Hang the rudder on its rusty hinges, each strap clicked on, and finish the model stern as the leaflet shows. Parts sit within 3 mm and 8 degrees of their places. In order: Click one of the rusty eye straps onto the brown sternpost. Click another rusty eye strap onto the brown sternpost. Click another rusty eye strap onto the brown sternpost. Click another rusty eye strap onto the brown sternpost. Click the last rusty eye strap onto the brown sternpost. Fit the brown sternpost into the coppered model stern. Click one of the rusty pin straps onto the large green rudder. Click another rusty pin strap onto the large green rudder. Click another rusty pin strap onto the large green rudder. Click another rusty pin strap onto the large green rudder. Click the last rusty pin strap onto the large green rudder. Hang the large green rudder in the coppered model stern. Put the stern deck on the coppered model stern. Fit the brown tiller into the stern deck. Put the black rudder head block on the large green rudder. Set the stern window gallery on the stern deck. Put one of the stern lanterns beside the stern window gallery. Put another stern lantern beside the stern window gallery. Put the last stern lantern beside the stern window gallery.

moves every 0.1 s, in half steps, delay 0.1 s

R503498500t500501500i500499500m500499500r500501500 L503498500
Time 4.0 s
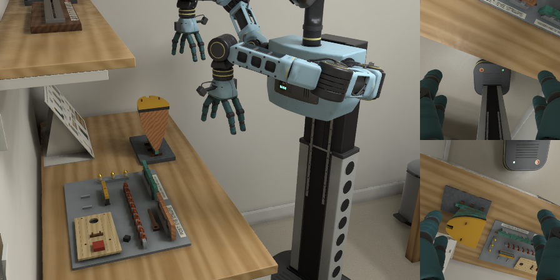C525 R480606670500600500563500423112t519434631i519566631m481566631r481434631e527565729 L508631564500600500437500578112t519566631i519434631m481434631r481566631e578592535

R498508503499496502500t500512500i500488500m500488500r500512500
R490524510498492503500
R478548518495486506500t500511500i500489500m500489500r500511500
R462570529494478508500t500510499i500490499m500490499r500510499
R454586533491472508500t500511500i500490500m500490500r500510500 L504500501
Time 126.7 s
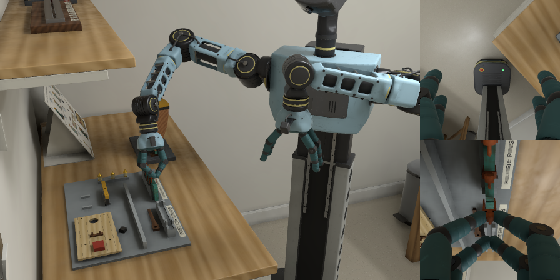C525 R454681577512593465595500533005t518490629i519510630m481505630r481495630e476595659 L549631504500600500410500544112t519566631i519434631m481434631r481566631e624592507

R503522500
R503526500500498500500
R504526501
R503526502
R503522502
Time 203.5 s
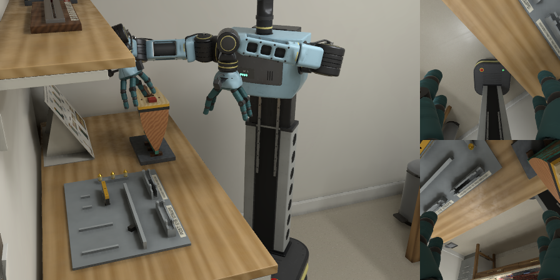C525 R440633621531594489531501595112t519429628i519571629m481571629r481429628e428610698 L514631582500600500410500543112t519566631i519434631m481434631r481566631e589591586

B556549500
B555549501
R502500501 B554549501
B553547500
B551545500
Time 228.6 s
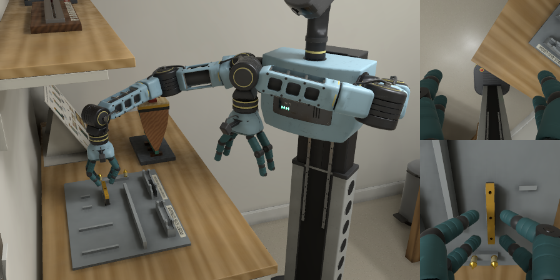C525 R411687582501600500405501470024t519480631i519520631m481520631r481480631e464621637 L519631501500600500421500562112t519566631i519434631m481434631r481566631e593591489

hold
R504498501499500502500
hold
hold
hold
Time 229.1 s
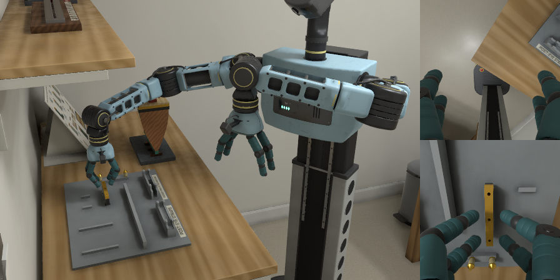C525 R411688581500600500405500469024t519480631i519520631m481520631r481480631e464621637 L519631501500600500421500562112t519566631i519434631m481434631r481566631e593591489

R504508501
R503520502
R503532502
R503534502
R504532501500500500500
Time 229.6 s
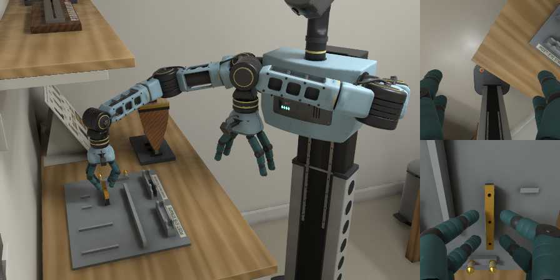C525 R411691581500600500405500468024t519480631i519520631m481520631r481480631e464622636 L519631501500600500421500562112t519566631i519434631m481434631r481566631e593591489

R504528501
R504518501
hold
hold
hold
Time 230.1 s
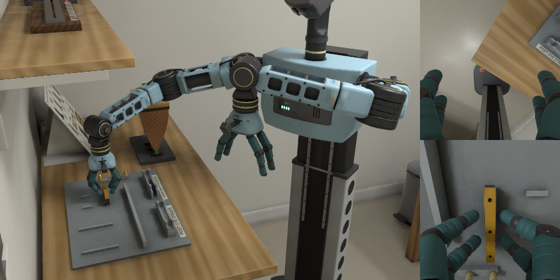C525 R411696582500600500405500468024t519480631i519520631m481520631r481480631e464624635 L519631501500600500421500562112t519566631i519434631m481434631r481566631e593591489

Rt500505500i500495500m500494500r500505500
hold
Rt500505500i500495500r500505500
Rt500505500i500495500m500494500r500505500
Rt500505500i500495500m500494500r500505500
Rt500505500i500495500m500494500r500505500
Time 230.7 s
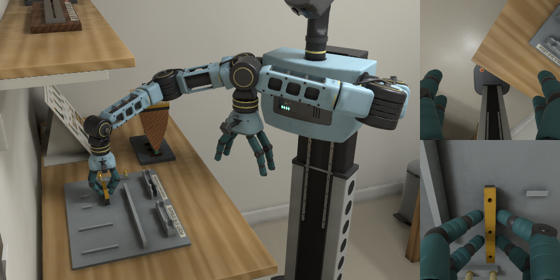C525 R411696582500600500405500468015t519485631i519515631m481514631r481485631e464624635 L519631501500600500421500562112t519566631i519434631m481434631r481566631e593591489

Rt500501500i500497500m500499500r500501500
Rt500508497i500488495m500486494r500513495
Rt500515492i500476487m500475486r500524487
R503500500t500521488i500468480m500467478r500533479
R503496500m500468479
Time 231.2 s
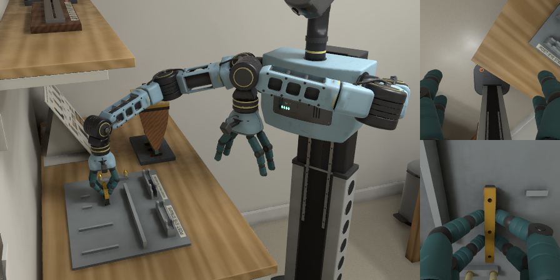C525 R411696582500600500405500468007t519489631i519511631m481511631r481488631e464624635 L519631501500600500421500562112t519566631i519434631m481434631r481566631e593591489

R503484500i500470481
R504470501r500531481
R504450501
R508434503
R518414509
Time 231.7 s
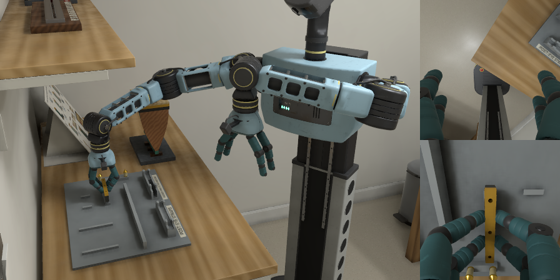C525 R411693581500600500405500468005t519490630i519511631m481510631r481489631e464623636 L519631501500600500421500562112t519566631i519434631m481434631r481566631e593591489

R535398517
R552388528
R563384536501504498500
R568386546501516498500
R571390552501528498500
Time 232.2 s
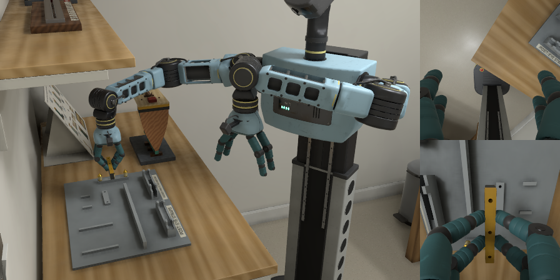C525 R418672585499600500405499469005t519490630i519511631m481510631r481489631e466615646 L519631501500600500421500562112t519566631i519434631m481434631r481566631e593591489

R569392558500538497500
R568396566500542497500
R565400576501544496500
R560404585502544497500
R552410596502546497500
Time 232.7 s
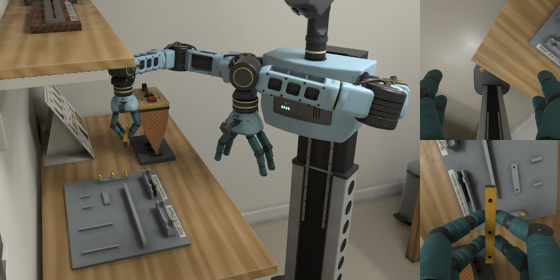C525 R431652596499600499401499490005t519490630i519511631m481510631r481489631e474605662 L519631501500600500421500562112t519566631i519434631m481434631r481566631e593591489

R543418604500546497500
R533428614500546497500t500518490r500531480e572474564
R524438622500544497500e577468557
R512448628501544498500e583454549
R504456632501544498500e583444540
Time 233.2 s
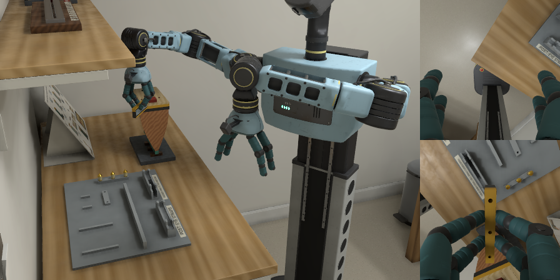C525 R440634619500600499403500525005t519489630i519511631m481510631r481489631e489598676 L519631501500600500421500562112t519566631i519434631m481434631r481566631e593591489

R492464633501544498500e573454529
R486472636503544500500
R478480635503544500500
R474484637503544500500
R473488636502544501500
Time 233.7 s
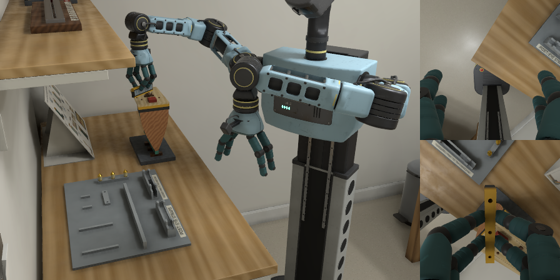C525 R438627646500600499416501554005t519489630i519511631m481510631r481489631e504589683 L519631501500600500421500562112t519566631i519434631m481434631r481566631e593591489

R472492638502546501500
R473494636502544501500
R474496637503544500500
R477500637503544500500
R480506636504544501500
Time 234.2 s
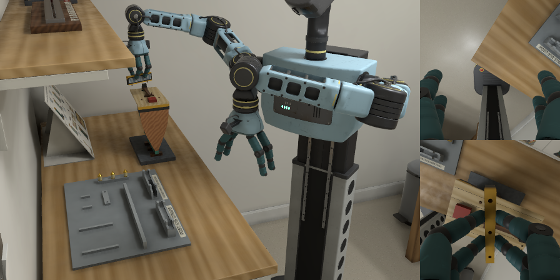C525 R432625675501600498437502578005t519489630i519511631m481510631r481489631e506588683 L519631501500600500421500562112t519566631i519434631m481434631r481566631e593591489

R492518628503544502500
R504532612503540502500t499518491i500469480
R515542578503532502500
R517542544503524500500e508520509
R515530517503514500500
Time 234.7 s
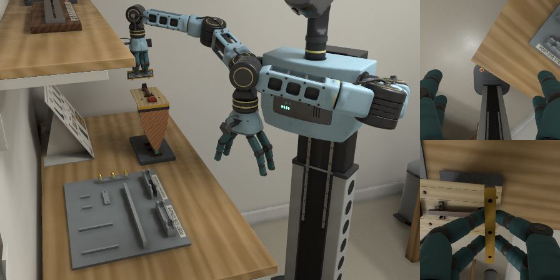C525 R430630699500600498463502593005t518489630i519511631m481510631r481489631e504589683 L519631501500600500421500562112t519566631i519434631m481434631r481566631e593591489

hold
hold
R503500500
hold
hold
R503506500502500501500
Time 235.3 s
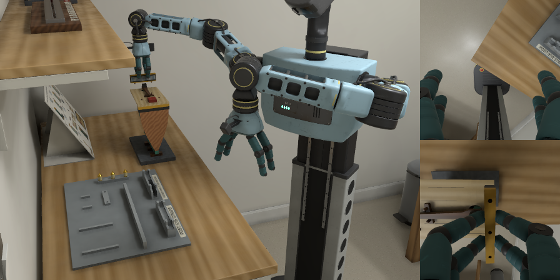C525 R432634702501600500469501595005t518489630i519511631m481510631r481489631e505591684 L519631501500600500421500562112t519566631i519434631m481434631r481566631e593591489

R501512498504498501500
R501516498
R502518497504498501500
R504516498
R504514501
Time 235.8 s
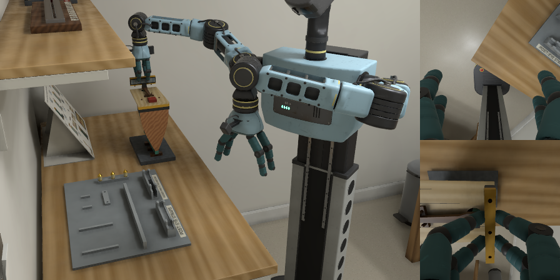C525 R432637701500600502468498595005t518489630i519511631m481510631r481489631e506591684 L519631501500600500421500562112t519566631i519434631m481434631r481566631e593591489

hold
hold
hold
R503498500t500517492m500468479
hold
hold
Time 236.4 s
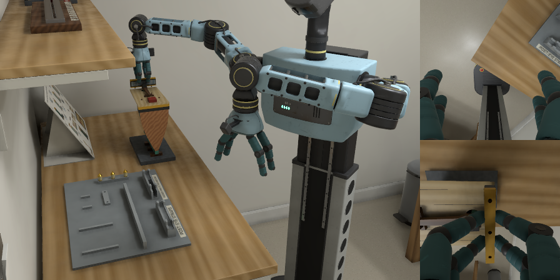C525 R432639701500600502467498595005t518489630i519511631m481510631r481489631e507591684 L519631501500600500421500562112t519566631i519434631m481434631r481566631e593591489

R503502500501500498500
R504506498
R504510498501502498500
R503512500
R504508501
hold
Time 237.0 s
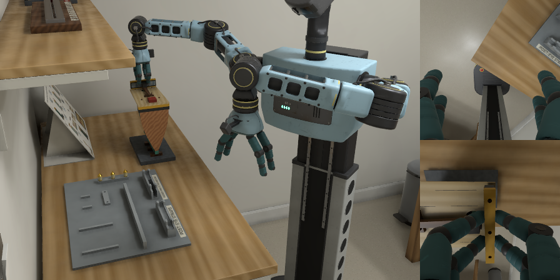C525 R432640701501600503468497595005t518489630i519511631m481510631r481489631e506592684 L519631501500600500421500562112t519566631i519434631m481434631r481566631e593591489

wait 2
Rt500514494i500476486m500475485r500524486
Rt500505498i500491496m500491496r500509496
Rt500499500i500501500m500501500r500499500
Rt500497500i500503500m500503500r500497500
Rt500495500i500505500m500505500r500495500
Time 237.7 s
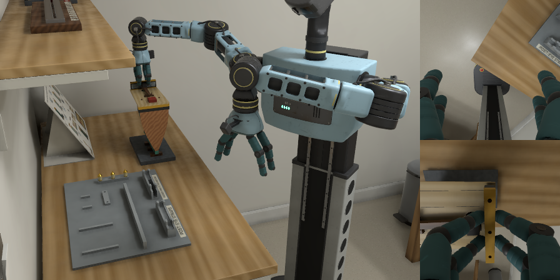C525 R432641701501600503468497595009t519487630i519512631m481512631r481487631e506592684 L519631501500600500421500562112t519566631i519434631m481434631r481566631e593591489

Rt500493500i500506500m500508499r500494500
Rm500506500
Rt500498501
R503496500m500501500r500499500
R503484500
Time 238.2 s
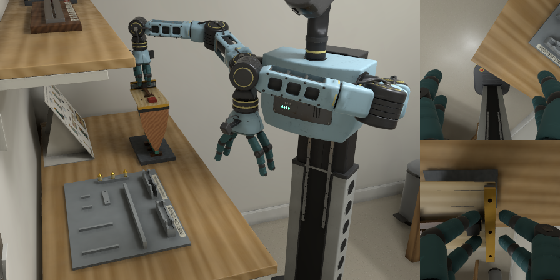C525 R432641701501600503468497595022t519481631i519519631m481519631r481481631e506592684 L519631501500600500421500562112t519566631i519434631m481434631r481566631e593591489

R501468498
R495454484500500503500
R485448463
R472454432498500506500
R460466405497500508500
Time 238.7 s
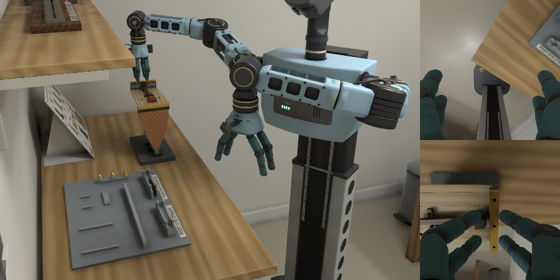C525 R430633698500600503468497595021t519481631i519519631m481519631r481481631e506590684 L519631501500600500421500562112t519566631i519434631m481434631r481566631e593591489

R452486389495500509500e463506486
R450506382495500509500
R453526382494500508500
R456542384495500509500
R459556390495500509500
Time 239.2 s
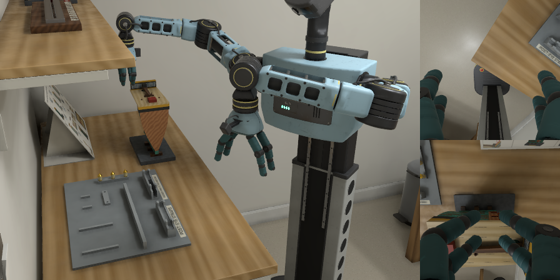C525 R420632677495600501469497595021t519481631i519519631m481519631r481481631e499590681 L519631501500600500421500562112t519566631i519434631m481434631r481566631e593591489

R464566393495500509500
R467574396494500511500
R470578398494498511500
R473582401494500511500
R476584400495500509500
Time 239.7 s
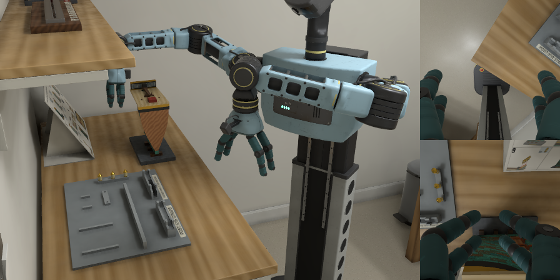C525 R411648652488599498469498595021t519481631i519519631m481519631r481481631e491594677 L519631501500600500421500562112t519566631i519434631m481434631r481566631e593591489

R477584399495500509500
R479582397495500509500
R479582397494498511500
R479580397494500511500
R477580399494500511500
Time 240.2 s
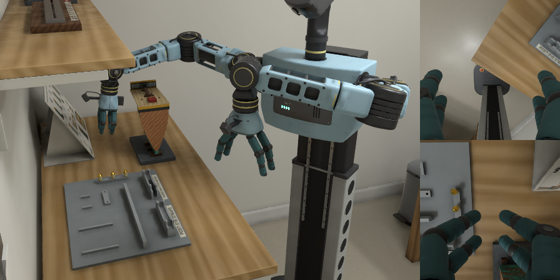C525 R405666631483598496469499595021t519481631i519519631m481519631r481481631e482599671 L519631501500600500421500562112t519566631i519434631m481434631r481566631e593591489

R475582402495500509500
R476582408495500509500
R477580416495500509500
R482564435
R487548455
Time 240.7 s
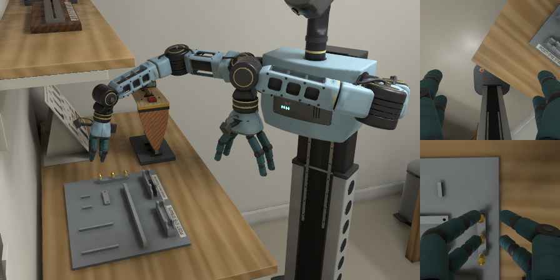C525 R399681613478597493469500595021t519481631i519519631m481519631r481481631e472608660 L519631501500600500421500562112t519566631i519434631m481434631r481566631e593591489

R493526477
R499512489
R501502498
hold
hold
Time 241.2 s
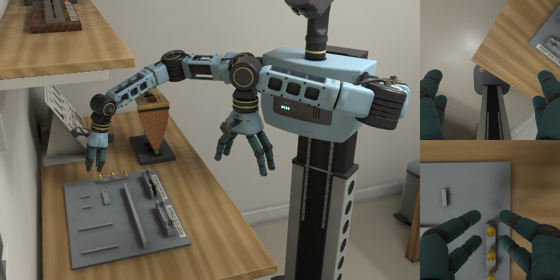C525 R397688607476597492469500595021t519481631i519519631m481519631r481481631e470613655 L519631501500600500421500562112t519566631i519434631m481434631r481566631e593591489

R502512501500498503500t500497500i500502500m500502500r500498500
R503526502
R503538502500498503500t500498500
R504542501
R504540501
R503536502
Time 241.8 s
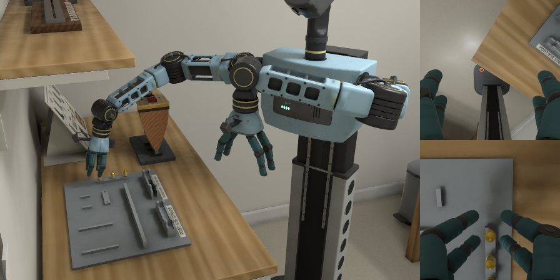C525 R397693607475597492468499595026t519479631i519521631m481521631r481479631e469614655 L519631501500600500421500562112t519566631i519434631m481434631r481566631e593591489

R504524501
hold
hold
hold
hold
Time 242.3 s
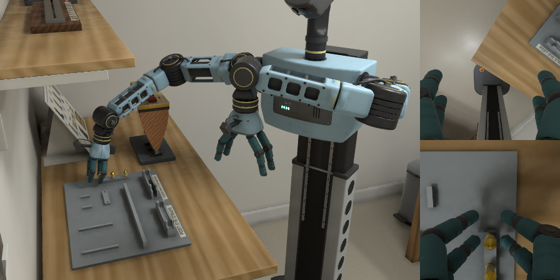C525 R397698607475596492468499595026t519479631i519521631m481521631r481479631e469616653 L519631501500600500421500562112t519566631i519434631m481434631r481566631e593591489

Rt500506500i500495500m500495500r500505500
hold
Rt500506500i500495500m500495500r500505500
Rt500506500i500495500m500495500r500505500
Rt500506500i500495500m500495500r500505500
Rt500506500i500495500m500495500r500505500
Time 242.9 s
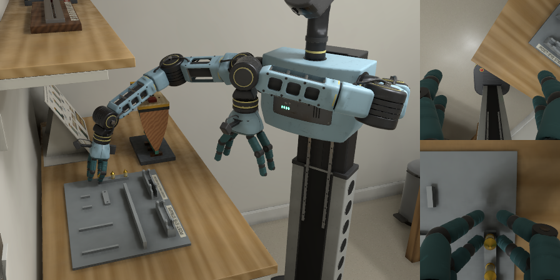C525 R397698607475596492468499595014t519486631i519516631m481516631r481484631e469616653 L519631501500600500421500562112t519566631i519434631m481434631r481566631e593591489

Rt500506500i500495500m500495500r500505500
Rt500506500i500495500m500500499r500500499
Ri500495500m500500499r500500499
Ri500495500
R502490501t500502499i500498499m500497499r500503499
R502478501t500507496i500491495m500489496r500511496
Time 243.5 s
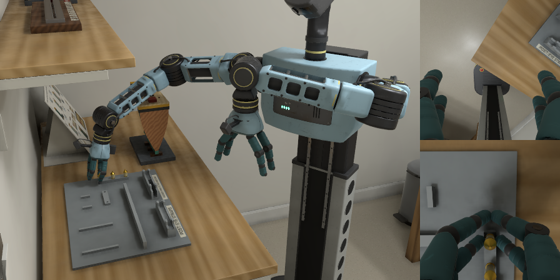C525 R397698607475596492468499595000t518495632i519508632m481514631r481486631e469616653 L519631501500600500421500562112t519566631i519434631m481434631r481566631e593591489

R503458502t500504498i500496497m500494498r500507498
R505440504500504500500
R511424516500514500500
R517414536500528500500
R524408554500538500500
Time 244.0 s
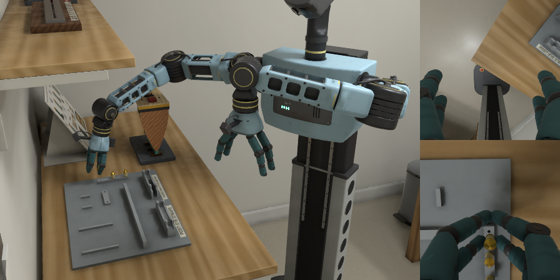C525 R397690608475596493471499596000t518496631i519508631m481513631r481487631e470613656 L519631501500600500421500562112t519566631i519434631m481434631r481566631e593591489

R528406568500546500500
R531408575500550500500e534460547
R531408577498550499500e538466545
R530410579500550497500
R530412582500550497500
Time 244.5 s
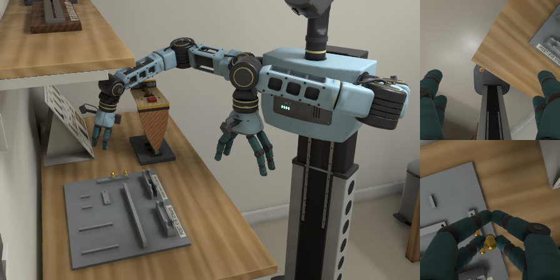C525 R403671621473596501501500600000t518496631i519508631m481513631r481487631e478603667 L519631501500600500421500562112t519566631i519434631m481434631r481566631e593591489

R529412583501552498500
R530414585501552498500t500502498i500496498
R530414585501552498500
R530416585500552500500t500502499e536482525
R531418587501550498500
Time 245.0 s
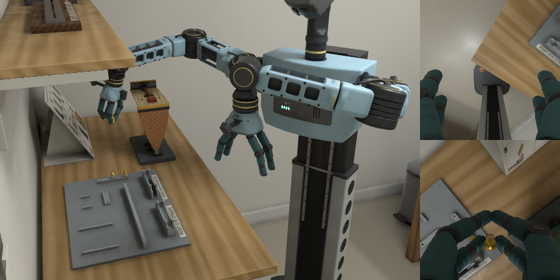C525 R408653639475596510537500593000t518495630i519508630m481513631r481487631e487596674 L519631501500600500421500562112t519566631i519434631m481434631r481566631e593591489

R531420590501550498500i500497499
R533426594501552498500t500502499
R531430597500552500500
R528438601500550500500
R524448602500548500500
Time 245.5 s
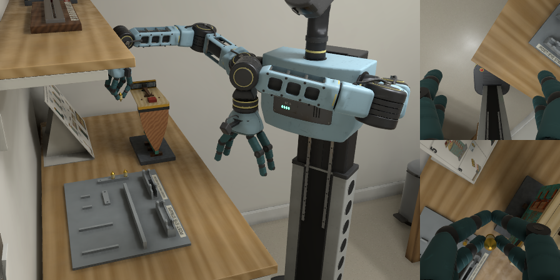C525 R415637657481596518568500574000t518495631i519508630m481513631r481487631e495592679 L519631501500600500421500562112t519566631i519434631m481434631r481566631e593591489

R520460594501542498500e514492505
R515474575501534498500
R509484550501522498500
hold
hold
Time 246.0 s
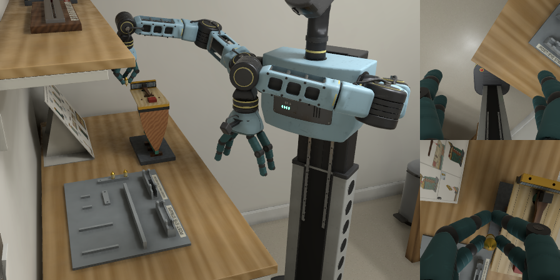C525 R418629675487597522585500552000t518495630i519508630m481513631r481487631e499590681 L519631501500600500421500562112t519566631i519434631m481434631r481566631e593591489

R503498502502502501500
R504498501
hold
hold
hold
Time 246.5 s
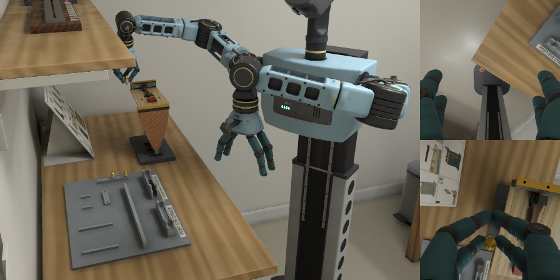C525 R418629676487596523587499550000t518495630i519508630m481513631r481487631e499590681 L519631501500600500421500562112t519566631i519434631m481434631r481566631e593591489

R503498500 B494501500
B481504500
B465508500
B454510501
B450511501
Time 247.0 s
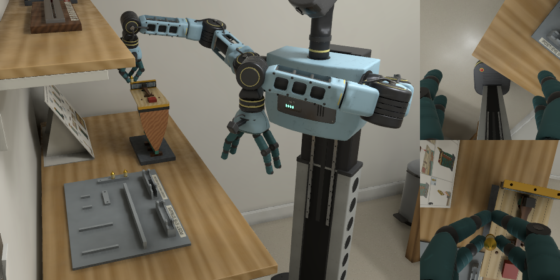C525 R425629682488596524587499550000t518495630i519508630m481513631r481487631e505590686 L526631507501600500421500562112t519566631i519434631m481434631r481566631e600591493

B455510500
B466508500
B482504500
hold
hold
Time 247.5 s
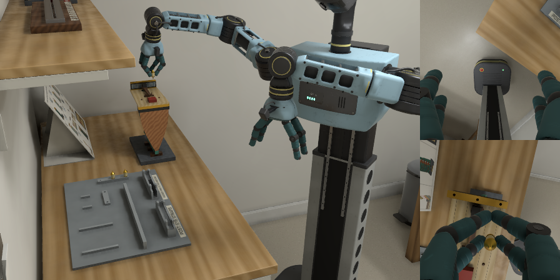C525 R441629695487596523586500550000t518495630i519508630m481513631r481487631e520590698 L542630520500600500421500562112t519566631i519434631m481434631r481566631e615591507

hold
hold
hold
hold
hold
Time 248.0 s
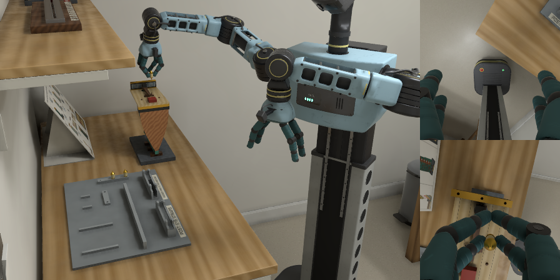C525 R440629694487596523587499550000t518495630i519508630m481513631r481487631e521590698 L541631519500600500421500562112t519566631i519434631m481434631r481566631e615591506

hold
R500500513500506500500 L501500498
R504498531499514502500
R505498555497524500500
R504500569499528502500
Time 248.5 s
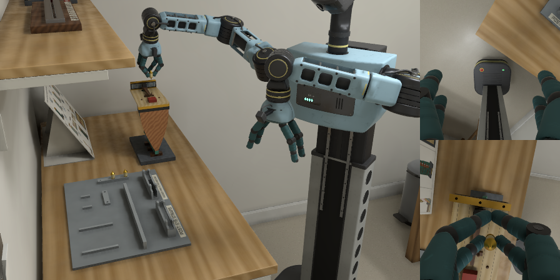C525 R440629697488596523589500546000t518495630i519508630m481513631r481487631e520590698 L541631519500600500421500562112t519566631i519434631m481434631r481566631e615591506

R501504567500526500500
R499506553502522501500
R501502531
R503500515
R505498506500502500500
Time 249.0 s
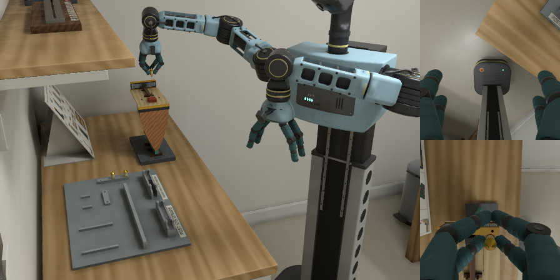C525 R439630707492597524595500532000t518495630i519508630m481513631r481487631e520590698 L541631519500600500421500562112t519566631i519434631m481434631r481566631e615591506

hold
hold
R503498500
R503500500503500500500
R506506499504500501500
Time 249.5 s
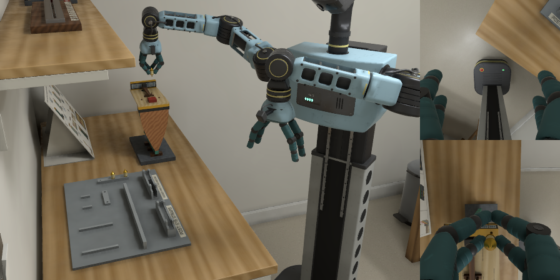C525 R439630708492597524595500531000t518495630i519508630m481513631r481487631e520590698 L541631519500600500421500562112t519566631i519434631m481434631r481566631e615591506

R506510499504500501500
R506512499
R506510499
hold
hold
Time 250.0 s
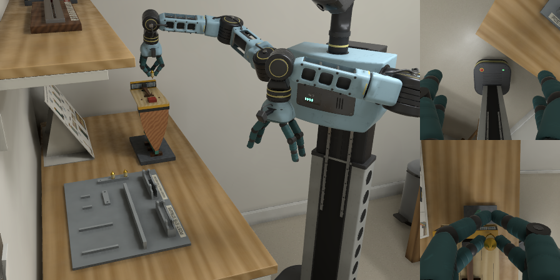C525 R440632708492596527595499531000t518495630i519508630m481513631r481487631e520590698 L541631519500600500421500562112t519566631i519434631m481434631r481566631e615591506

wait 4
R503498502
hold
hold
hold
R504506501
R506512499
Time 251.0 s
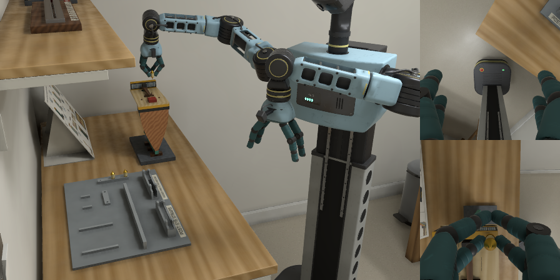C525 R440632708492596526595499531000t518495630i519508630m481513631r481487631e520590698 L541631519500600500421500562112t519566631i519434631m481434631r481566631e615591506

R504516501
R503516500
R503510500
hold
hold
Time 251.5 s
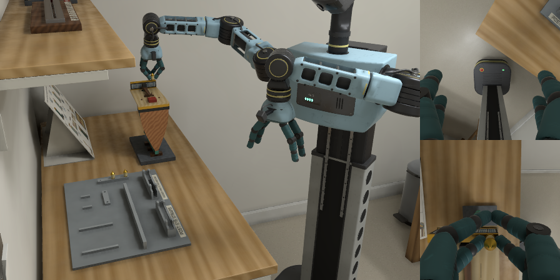C525 R440636708492596526595499531000t518495630i519508630m481513631r481487631e521590699 L541631519500600500421500562112t519566631i519434631m481434631r481566631e615591506

hold
Rt500500499i500498499m500496499r500504499
Rt500493500i500504500m500501499r500499499
Rt500486501i500511501m500506500r500494500
Rt500484501i500513501m500507500r500492500
Rm500507500r500492500
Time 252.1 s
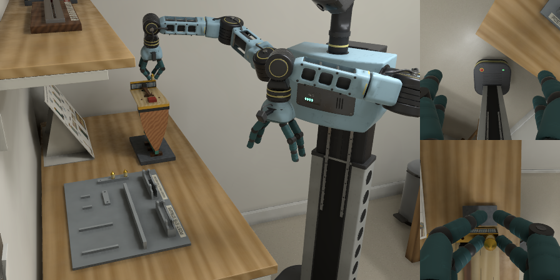C525 R440636708492596526595499531006t519489631i519511630m481515631r481486631e521590699 L541631519500600500421500562112t519566631i519434631m481434631r481566631e615591506

Rt500495500m500504500r500496500
Ri500502500
hold
R504492501
R504476501
R502460494500498500500
